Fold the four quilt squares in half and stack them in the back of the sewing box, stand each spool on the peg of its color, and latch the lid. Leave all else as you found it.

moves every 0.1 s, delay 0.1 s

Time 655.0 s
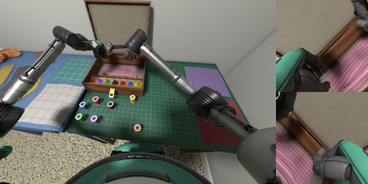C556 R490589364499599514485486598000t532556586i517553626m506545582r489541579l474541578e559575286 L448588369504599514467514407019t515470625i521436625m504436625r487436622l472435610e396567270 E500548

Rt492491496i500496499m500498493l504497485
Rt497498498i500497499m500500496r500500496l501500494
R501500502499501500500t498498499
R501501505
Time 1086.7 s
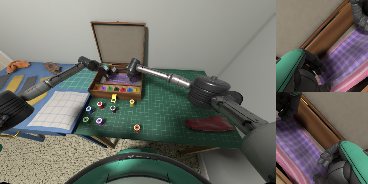C553 R486622376498600506484494598024t515527625i521566626m504566625r488567622l473569609e557563296 L445622381502600505468506405026t515474624i521433625m504433626r487432622l472430610e400564279 E500548

R500489502 L500488502
R500489502 L500488502
R501489503 L499488503
R502489504 L499488503499501500500
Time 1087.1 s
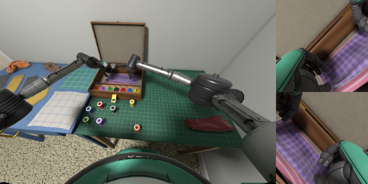C553 R486617376498600505484495599024t515527625i521566626m504566625r488567622l473569609e557561297 L445617382502600505468506405026t515474624i521433625m504433626r487432622l472430610e400562280 E500548

R502490505e502492502 L499489503
R503490505 L499489504500500500500
R503491505 L499490505
R503492505 L499492504
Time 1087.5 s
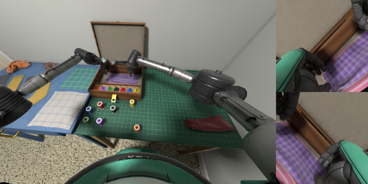C553 R487613379498600505484495599024t515527625i521566626m504566625r488567622l473569609e558558298 L445612384502600505468505405026t515474624i521433625m504433626r487432622l472430610e401560282 E500548

R502495503 L499493503
R502496502 L499495503
hold
L500499500
